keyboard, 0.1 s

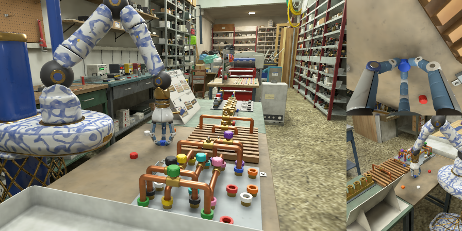R -44 349 946, 0 100 1, -5 1 -100, 20, tips 0 -18 146, 15 9 146, -17 10 146. Base. Camera 338, 0 24 97, 100 1 0

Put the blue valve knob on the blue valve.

> r5 x15
